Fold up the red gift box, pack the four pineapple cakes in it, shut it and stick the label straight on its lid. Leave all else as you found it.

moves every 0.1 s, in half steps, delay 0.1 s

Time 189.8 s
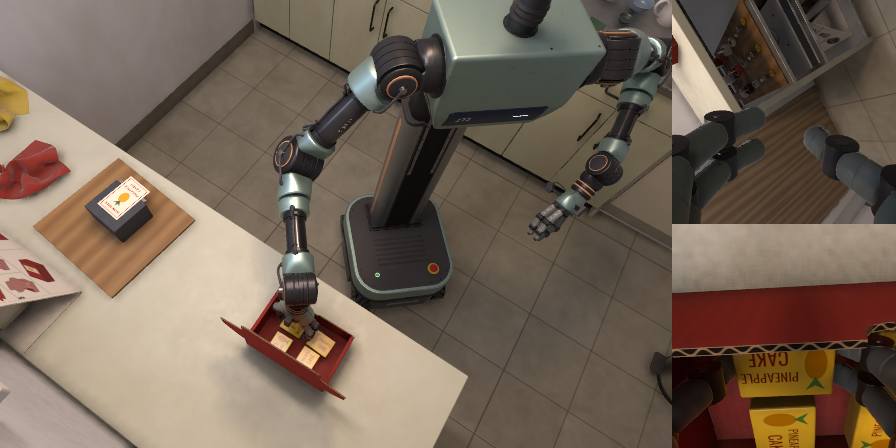C564 R496801326495599491585500448057t500463646i512537646m488537647e496736411 L662781385444564447570570510025t500522645i512480647m488480647e723709482

Rt500507499i500495500m500494500
Rt500502500i500498500m500498500
Rt500499500i500501500m500501500
Rt500498500i500502500m500502500
Rt500497500i500503500m500503500
Rt500496500i500504500m500504500
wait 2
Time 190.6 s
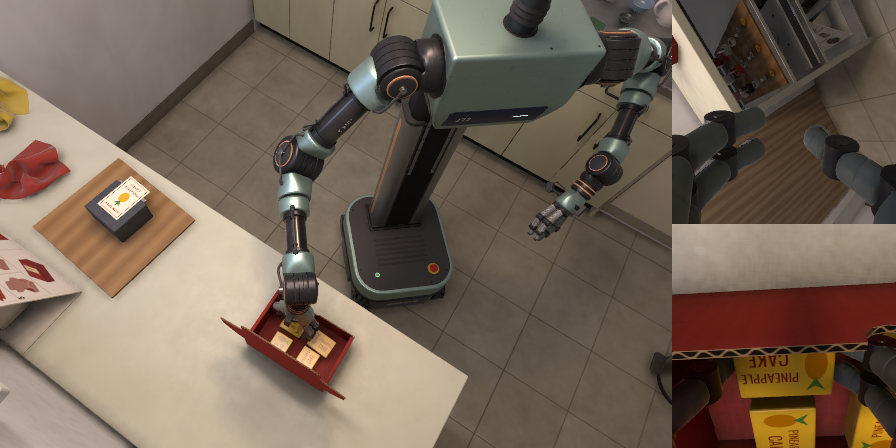C564 R496801326495599491585500448064t500459646i512540647m488540647e496736411 L662781385444564447570570510025t500522645i512480647m488480647e723709482

Ri500501500
hold
hold
R501472504 L497476461514490508500
R502442507t500499500 L493452420528478517500
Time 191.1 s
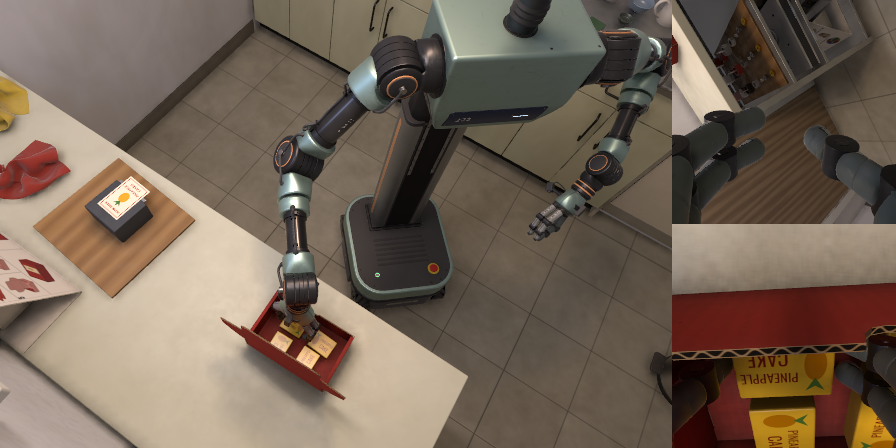C564 R496801326495599491585500448067t500458646i512542647m488542647e496736411 L662781385444564448570570511025t500522645i512480647m488480647e723709482

R504414507 L491440399535474521500
R508398507 L493442400535472521500
R525398499500508494500 L492444401535472521500
R548408487498518485500 L492444403535472521500
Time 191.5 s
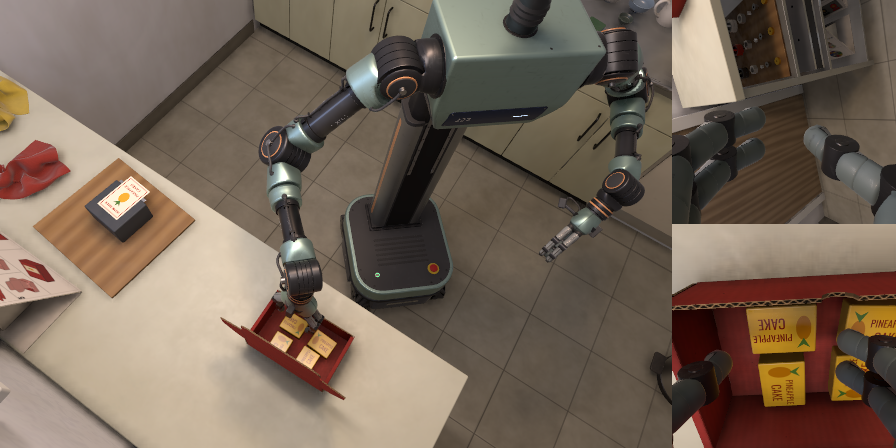C564 R497783327494599490585500448068t500457646i512542647m488542647e488729412 L661770364443568453554574541025t500522645i512480647m488480647e716727471

R571424474497530476500 L492442401535474521500
R587438462497536470500 L493440400535474521500
R594450458497538468500 L493440400537472522500
R594452458499536468500 L492442401535472521500
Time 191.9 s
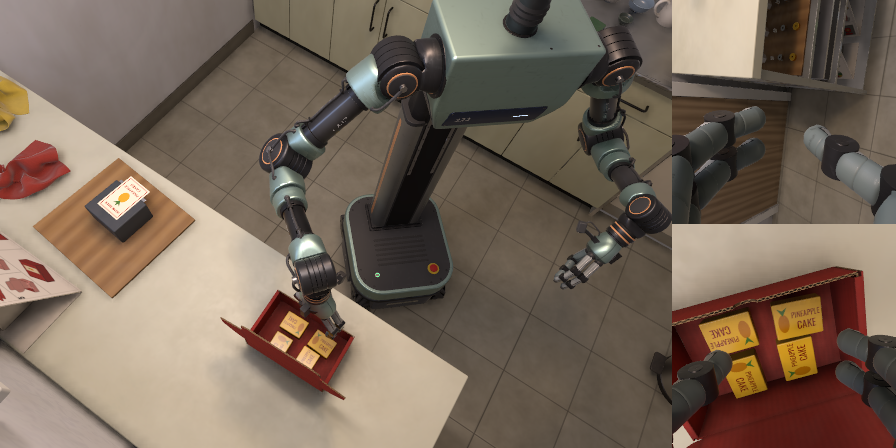C564 R512769321509599488571485431068t500457646i512542647m488542647e489728405 L659758344441570460533567567025t500522645i512480647m488480647e701745445

R594450458502534467500 L492440401535472521500
R592450459504532468500 L493442406535474521500
R594450460504528468500 L493442406535474521500
R596450458506528466500 L492440401535472521500
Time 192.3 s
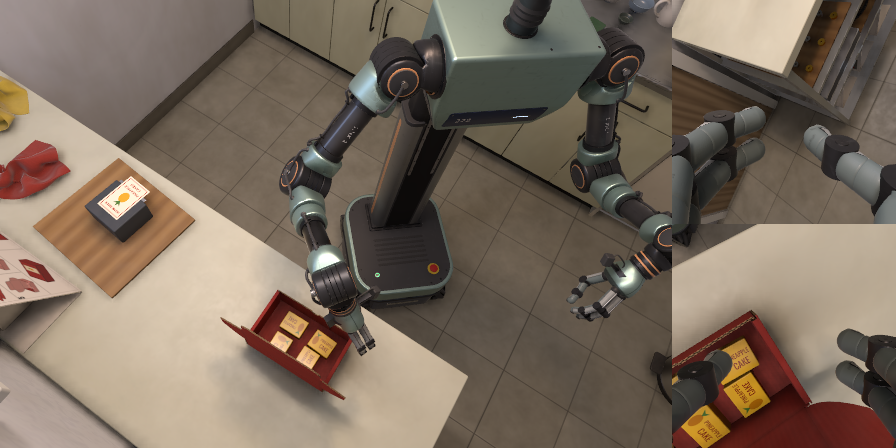C564 R532759312528595485547473416068t500457646i512542647m488542647e500733395 L657746323437570467508549587025t500522645i512480647m488480647e690745416

R592452459508524467500 L494442404533472521500
R594450460509522469500 L494442404533472521500
R594452460509520469500 L494442404533472521500
R596450458512518468500 L493444408532474520500
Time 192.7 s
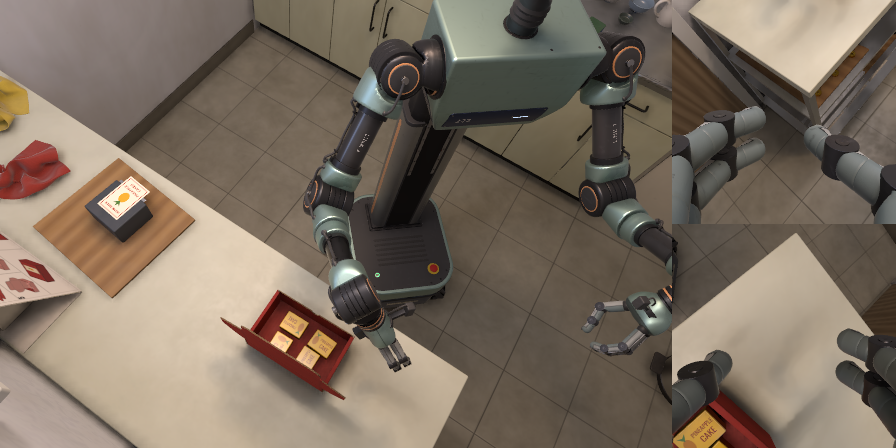C564 R552749302546587484525470408068t500457646i512542647m488542647e514734383 L655735303432568472485525596025t500522645i512480647m488480647e684733392

R594450458514516469500 L497464443519482512500
R593450457515514471500 L500486481
R594450460514512473500
R596450460516510474500 L502496507498500501500
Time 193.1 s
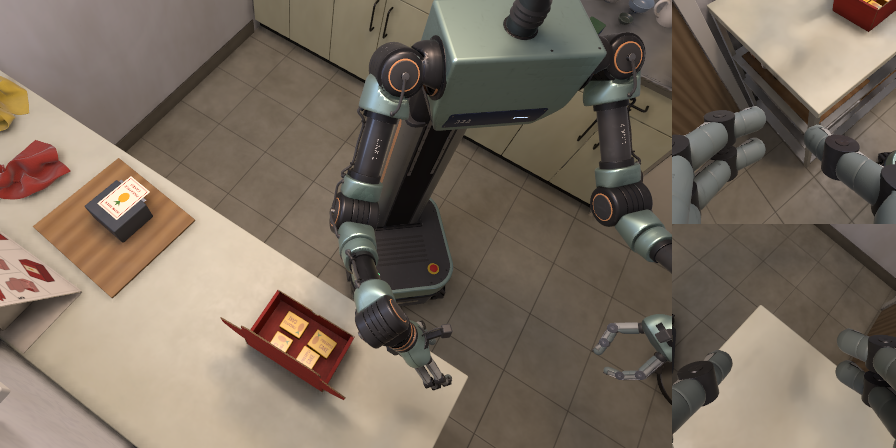C564 R572739293562577487509477403068t500457646i512542647m488542647e528731373 L654729292430566473474511596025t500522645i512480647m488480647e681721380

R596450458518508474500
R588454460517506478500
R554472475510502486500 L500500500
R519488491
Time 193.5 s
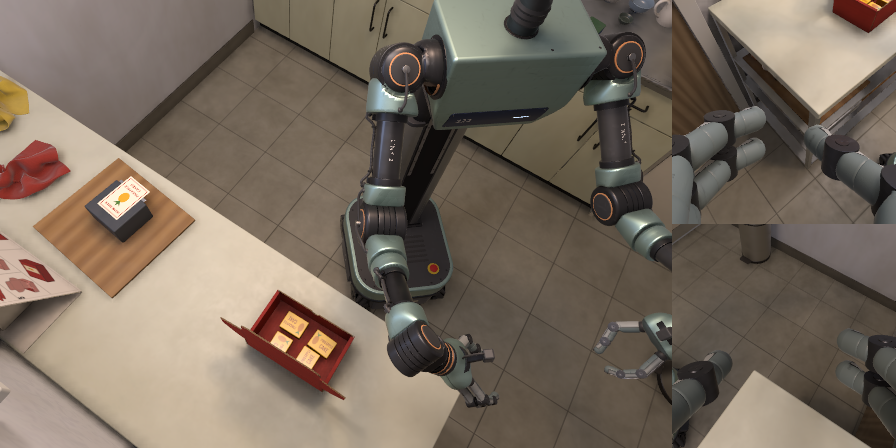C564 R591729284574567493501488401068t500457646i512542647m488542647e541723363 L655729292430566473474512596025t500522645i512480647m488480647e682722381

R499496504
R496498505498502499500
hold
hold
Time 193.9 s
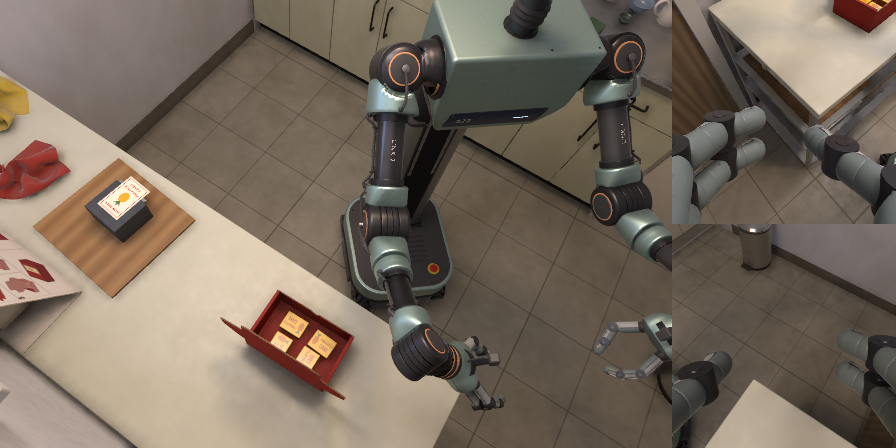C564 R592729284575566493500489401068t500457646i512542647m488542647e543721362 L654729292430566473474512596025t500522645i512480647m488480647e682722381

hold
hold
R499496504 B500499497
B502497489
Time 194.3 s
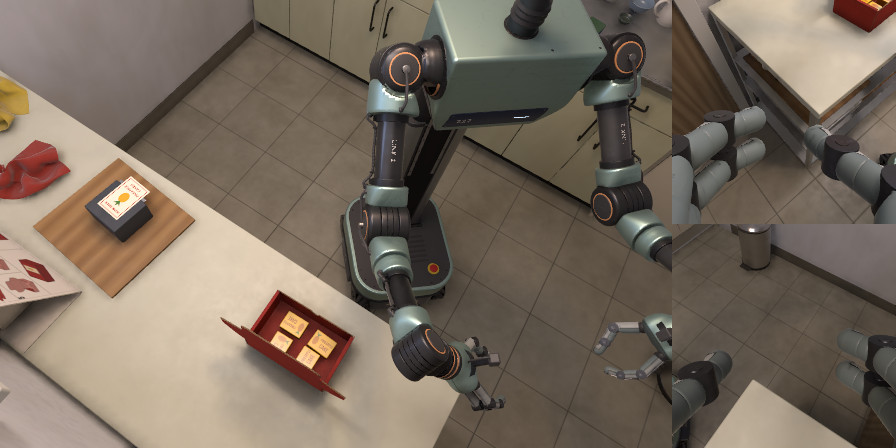C564 R592729284575566493500488401068t500457646i512542647m488542647e543721362 L654729292430566473474512596025t500522645i512480647m488480647e682722381

B504494476
B506491463
B508488451
B510486441
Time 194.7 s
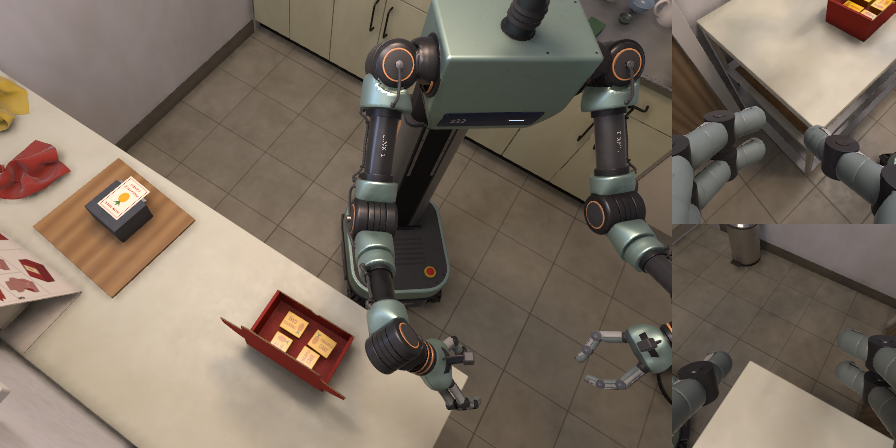C564 R577729283574566487492488401068t500457646i512542647m488542647e535721364 L640729287428565478482512598025t500522645i512480647m488480647e675722374

B511484433
B511482426
B511480421
B512480421
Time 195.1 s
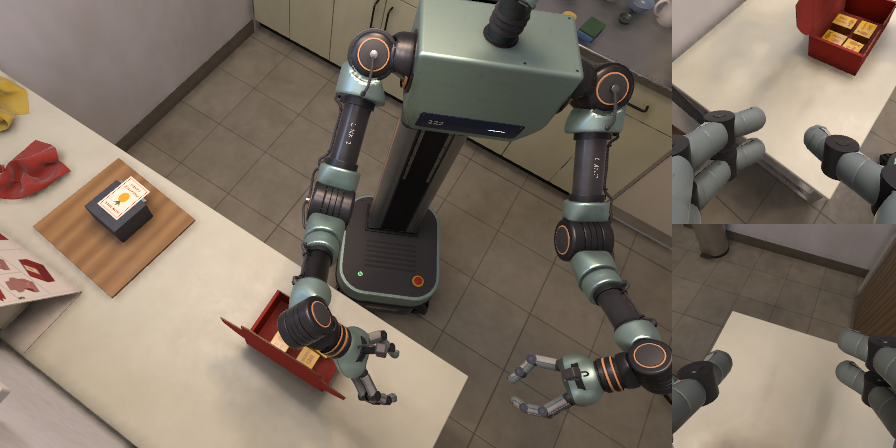C564 R537729286570566472473488404068t500457646i512542647m488542647e514721373 L599729277425566493501512599025t500522645i512480647m488480647e653722357

B512480421
B512481422
B511482426
B510484435
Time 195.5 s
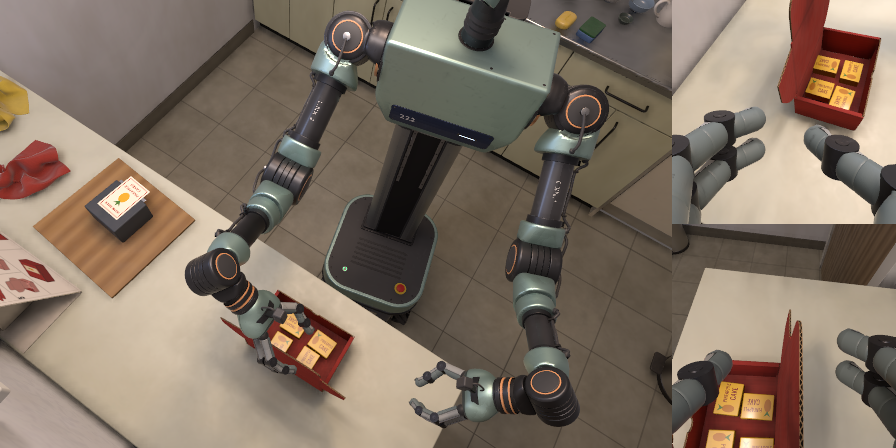C564 R493729300562566457452489413068t500457646i512542647m488542647e490722389 L552729276425566510524512596025t500522645i512480647m488480647e622722342

B508486443
B507489454
B505492467
B503495479
